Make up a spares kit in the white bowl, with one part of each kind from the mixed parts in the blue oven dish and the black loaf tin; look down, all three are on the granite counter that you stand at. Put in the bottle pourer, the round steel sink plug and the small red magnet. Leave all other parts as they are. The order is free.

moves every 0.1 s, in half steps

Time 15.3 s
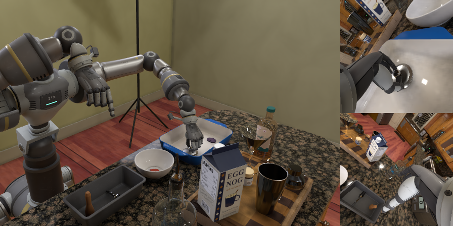C526 R453590432500600500577500436061t513489603i513589604m505536563r491534555l482533551e370577413 L529676510500600500466500594009t514477590i515448592m505464562r492467555l482467549e482603593

L500492500t500495498i501506497r500500497
L500482500i501506498m500500497l500500498
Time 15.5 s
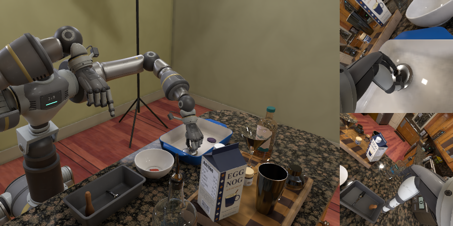C526 R453591432500600500577500436060t513489603i513589604m505536563r491534555l482533551e370577413 L529675510500600500466500594008t515476590i515448591m505464559r492467553l482467548e482603593

L500472500r500500498
L500464500m500500497r500500498l501500498
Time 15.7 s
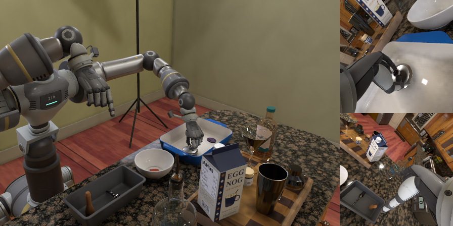C526 R453590432500600500577500436060t513489603i513589604m505536563r491534555l482533551e370577413 L529673510500600500466500594008t514476590i515448592m505464558r492467552l482467547e482602594

L500458500e493494512
L500458500m500500497r500500498l500499498e494496510
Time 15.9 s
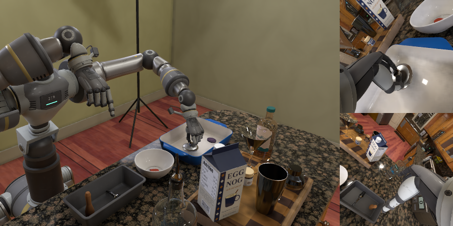C526 R453590432500600500577500436060t513489603i513589604m505536563r491534555l482533551e369577413 L529668510500600500466500594008t514476590i515448592m505464556r492467551l483467546e481602595

L500474500
Lm500500498r500500498l500500498
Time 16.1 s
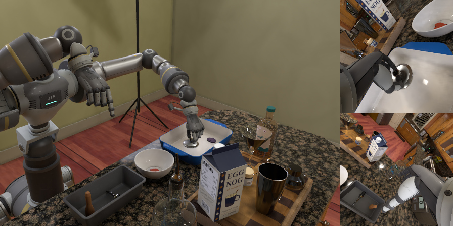C526 R453590433500600500577500436061t513489603i513589604m505536563r491534555l482533551e369577413 L529665510500600500466500594008t514476590i515448592m505464555r492467550l482466545e481601596

hold
Lm500499499r500499498l500499499
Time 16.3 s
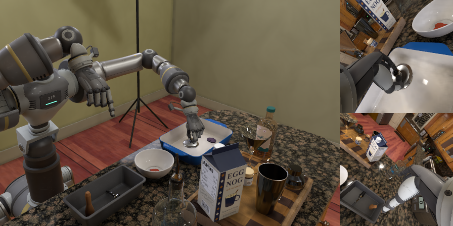C526 R453591432500600500577500436060t513489603i513589604m505536563r491534555l482533551e369577413 L529665510500600500466500594008t514476590i515448592m505464554r492467549l482466544e481601596

L498496500
L493476496
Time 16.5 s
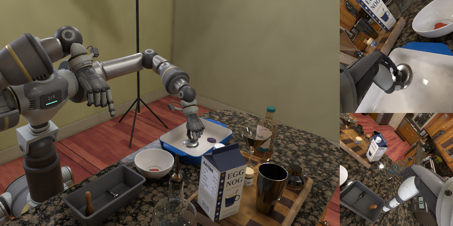C526 R453590432500600500577500436061t513489603i513589604m505536563r491534555l482533551e369577413 L529665510500600500466500594008t514476590i515448592m505463553r492466548l482465543e481601596

L484460485
L460464462r499499499
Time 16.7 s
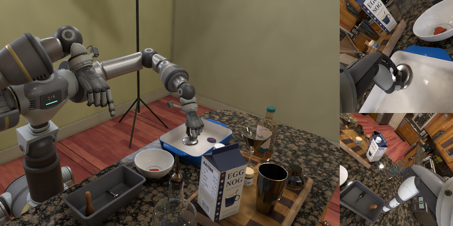C526 R453590432500600500577500436060t513489603i513589604m505536563r491534555l482533551e369577413 L527660509500600500466500594008t514476590i515448592m505463553r492466548l482465543e480600596

L437482443
L429494432500502500500
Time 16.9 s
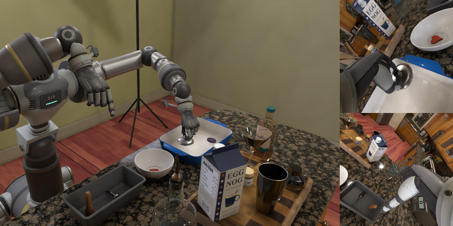C526 R453590432500600500577500436061t513489603i513589604m505536563r491534555l482533551e369577413 L521658503500600500466500594008t514476590i515448592m505463553r492465547l482465543e481597594

L428498430
L427500433500502500500e512472452
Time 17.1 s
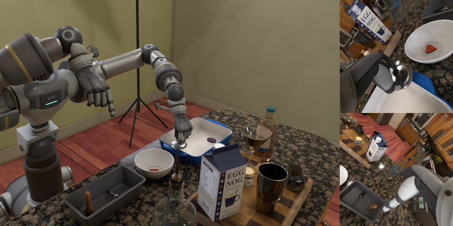C526 R453591432500600500577500436060t513489603i513589604m505536563r491534555l482533551e369577413 L513658495500600500467500594008t514476590i515448592m505463553r491465547l482465543e482593589

L427500433e511472448
L427500431e511474440
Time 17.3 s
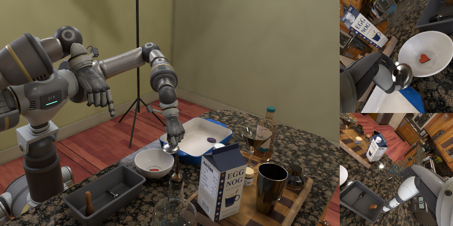C526 R453591432500600500577500436060t513489603i513589604m505536563r491534555l482533551e370577413 L505658488500600500468500595008t514476590i515448592m505463553r491465547l482465543e483590583

L429502432500502500500e508470437
L438526445e510486436
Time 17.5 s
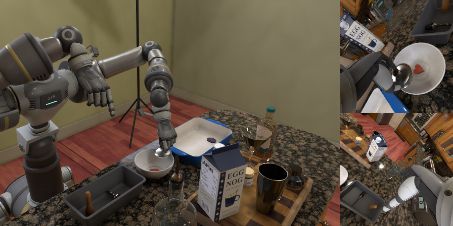C526 R453590432500600500577500436061t513489603i513589604m505536563r491534555l482533551e369577413 L497658481501600500468500595008t514476590i515448592m505463553r491465547l482465543e484587576

L455550457
L476560477
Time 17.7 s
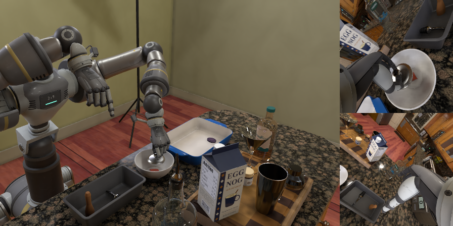C526 R453590432500600500577500436061t513489603i513589604m505536563r491534555l482533551e369577413 L492663476501600501469500595008t514476590i515448592m505463553r491465547l482465543e485587570

L492558494498502500500
L500544502
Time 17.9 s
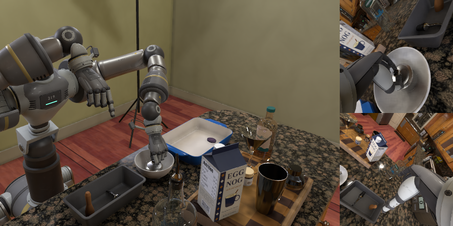C526 R453591432500600500577500436060t513489603i513589604m505536563r491534555l482533551e369577413 L490670475500600500469500595008t514476590i515448592m505463553r491465547l482465543e487590567

L502528501
L500514500
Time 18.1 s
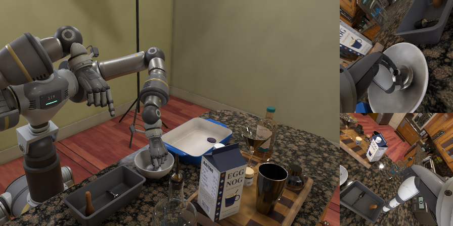C526 R453590432500600500577500436061t513489603i513589604m505536563r491534555l482533551e369577413 L491673475500600500470500595008t514476590i515448592m505463553r491465547l482465543e487592566

hold
L500500500
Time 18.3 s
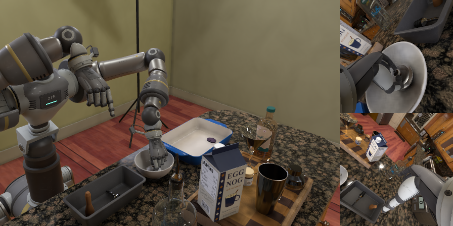C526 R453590432500600500577500436061t513489603i513589604m505536563r491534555l482533551e369577413 L491674475500600500470500595008t514476590i515448592m505463553r491465547l482465543e488592566

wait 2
Rt500502500i500499500 Lt500497499i501505498r500499500
Rt500505501i500496501 Lt500499500i500502500
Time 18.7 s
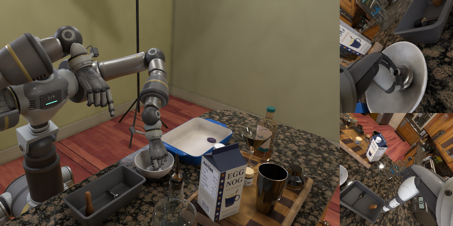C526 R453590432500600500577500436059t513491604i513588604m505536563r491534555l482533551e369577413 L491674475500600500470500595008t514476590i515448592m505463553r491465547l482465543e488592566

Rt500507501i500493501 Lt500501500i500499500r500501500
Rt500509497i500490496 Lr500501500
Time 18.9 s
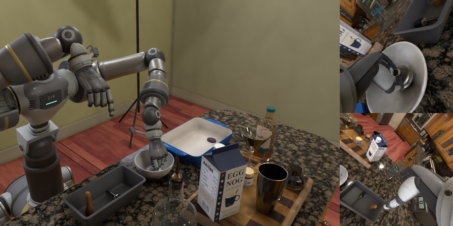C526 R453590432500600500577500436051t513495604i513583605m505536563r491534555l482533551e369577413 L491674475500600500470500595009t514477591i515447592m505463553r491465547l482465543e488592566

Rt500511492i500489492 Lt500501499
Rt500511488i500490488 Lt500501500i500499500
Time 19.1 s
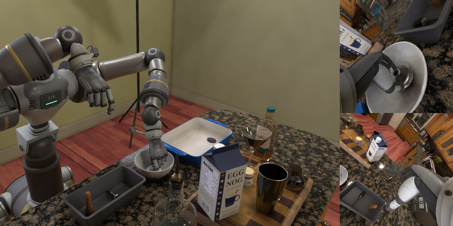C526 R453591432500600500577500436039t513503599i513574599m505536563r491534555l482533551e369577413 L491674475500600500470500595010t514477590i515446592m505463553r492465547l482465543e488592566

Rt500510489i500491490 Lt499504500i499497500
Rt500503498i500499499l501500499 Lt499507500i499492499m500501503r500500502l500500501
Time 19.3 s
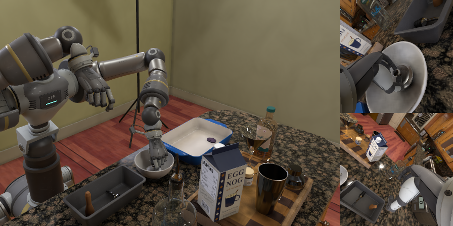C526 R453590432500600500577500436030t513509593i513568593m505537563r491534555l482533551e369577413 L491674475500600500470500595013t514479590i514444592m505463553r492465547l482465543e488592566

Rt500509499i501492499m500500498r500500498l501500498 Lm500500505r500501503l501502503
Rt500500498i500499498m500500499r500499500l501500500 Lt500502500i500496500m500500505r500501506l500502504
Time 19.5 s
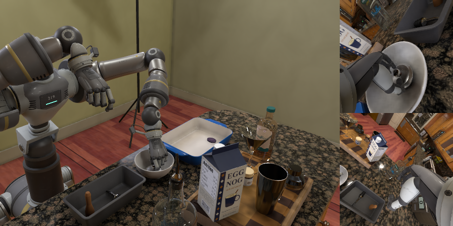C526 R453590432500600500577500436026t513512593i514566594m505537562r491534554l482533549e369577413 L491674475500600500470500595020t513484590i514439591m505463557r492466550l482466545e488592566

Rt500500497i500499497r500500501 Lt500499500m500500505l500501502
Rt500500498i499501499m500500501r500500501l500500501 Lm500500504l500500501
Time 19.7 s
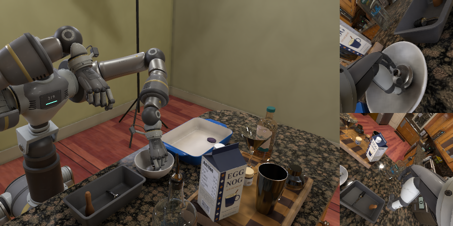C526 R453590432500600500577500436028t513511591i513567592m505536562r491534555l482533550e369577413 L491674475500600500470500595019t513483590i514439592m505463560r492467553l482467547e488592566

Rt500504500i501492498m500500499r500500499l500500499 Lm500500503r500500502l500500501
Rt500501500i500499500m500500501r501500500l500501500 Lm500500502
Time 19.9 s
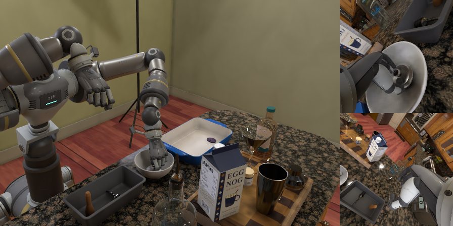C526 R453590432500600500577500436023t513514591i514562591m505537561r492534555l482533550e369577413 L491674475500600500470500595019t514483590i514439592m505463561r492467554l482467547e488592566

R500502500500502500500r500500501l500501500 L500496500l500500501
R502518500500510500500m500500501r500500501l500500501 L500478500r500500501l500500501
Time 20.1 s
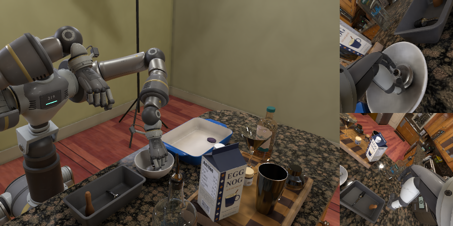C526 R453591432500600500575500434025t513513591i513565591m505536562r492534556l482533550e369577413 L491673475500600500470500595019t514482590i514439592m505463562r492467554l482467548e488592566

R504534501500520500500t500500499 L500454500500498500500l500500501
R507550503500530500500 L500432500500492500500l501500501
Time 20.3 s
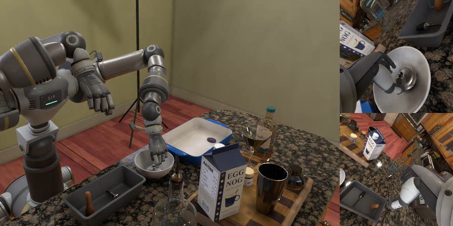C526 R453595433500600500569500428025t513513591i513566592m505536563r492534556l482533551e370578413 L491667475500600500468500595019t513482590i514439592m505463562r492467555l482467548e487589567

R507558503500536500500 L503418503500486500500l501500501
R507562503500536500500 L514414524500480500500
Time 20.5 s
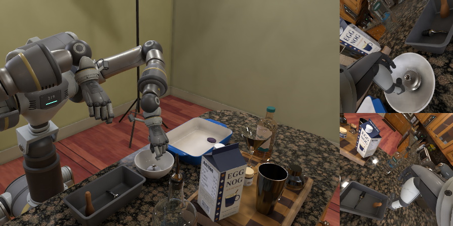C526 R454602433500600500559500419025t513513590i513566592m505536563r492534556l482533551e373579413 L491657476501600500462501593019t513482590i514439592m505463562r492467555l482467549e485585569

R509564504500536500500e523500509 L527418547500478502500l500500501e479480562
R509562504500538500500e522492513 L541438571500478502500e480500581
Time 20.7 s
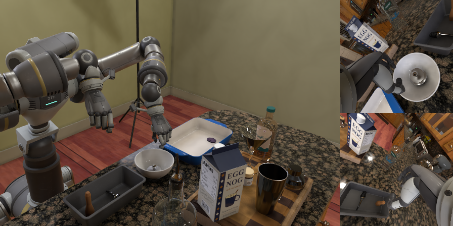C526 R455609433500600500547500412025t513513590i513566592m505536563r492534556l482533551e375579414 L495649482500600500455500589019t513482590i514439592m505463562r492467555l482467549e482582576

R509560504500538500500e523484519 L550456583502478500500e479516587
R507562503500538500500e527488520 L553462588502480500500
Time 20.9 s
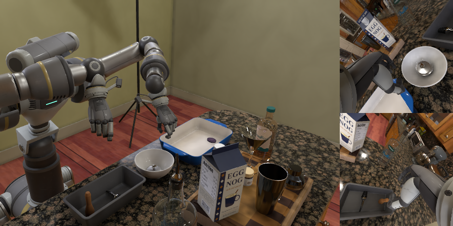C526 R456616434500600500534500406025t513513590i513566592m505536563r492534556l482533551e378578416 L500645491500600500447500585019t513482590i514439592m505463562r492467555l482467550e480584586

R507562503500538500500e532492521 L553462588500480500500
R507564503500538500500e534494523 L553462588500478500500
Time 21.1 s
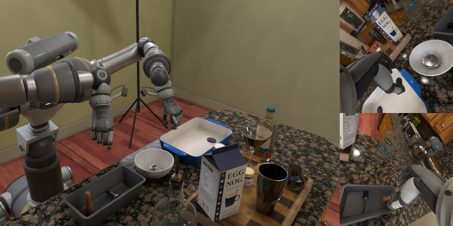C526 R457623434500600500520500402025t513513590i513566592m505536563r492534556l482533551e381577418 L506640501500600499441501581019t513482590i514439592m505463562r492467555l482467550e477587595

R509562502500538500500e537504520 L553464588502478500500
R509562504500536500500e538502524 L551464587502480500500
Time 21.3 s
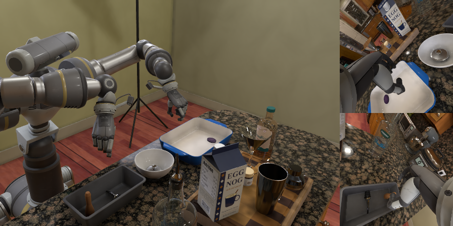C526 R458630434500600500505500400025t513513590i513566592m505536563r492534556l482533551e385577420 L512636511500600500435500576019t513482590i514439592m505463562r492467555l482467550e474592602

R509564502500536500500e540506524 L550464585500480500500
R507560503500538500500e539518518 L543468572500484500500
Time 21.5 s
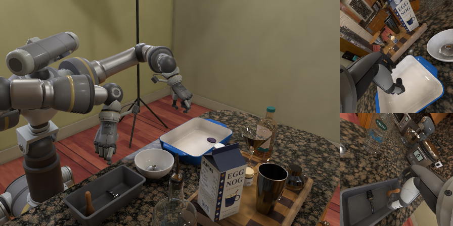C526 R458637434500600500491500400025t513513590i513566592m505536563r492534556l482533551e389577423 L517633520500600499429500571019t513482590i514439592m505463562r492467555l482467550e472597608

R507562503500538500500 L533478554502488500500
R509562502500538500500 L518488527502492500500
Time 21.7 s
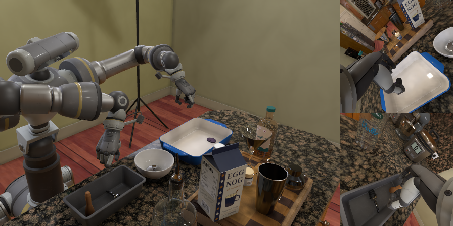C526 R459643435500600500477500403025t513513590i513566592m505536563r492534556l482533551e394581424 L520631525500600500427500568019t513482590i514439592m505463562r492467555l482467550e470600611

R507564503500536500500
R507564503500536500500 L500500500
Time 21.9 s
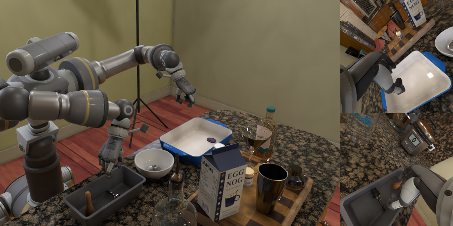C526 R460650435500600500464500407025t513513590i513566592m505536563r492534556l482533551e398585426 L521630525500600500426500567019t513482590i514439592m505463562r492467555l482467550e470600611

R507564503500538500500
R505562503500538500500
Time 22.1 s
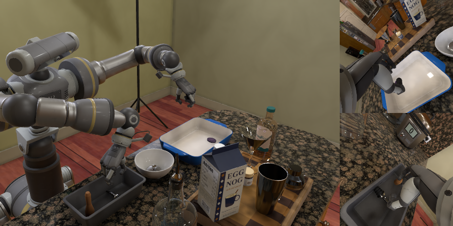C526 R461657435500600500451500413025t513513590i513566592m505536563r492534556l482533551e402590427 L521630525500600500426500567019t513482590i514439592m505463562r492467555l482467550e470600611

R502560501500536500500
R502550500500530500500
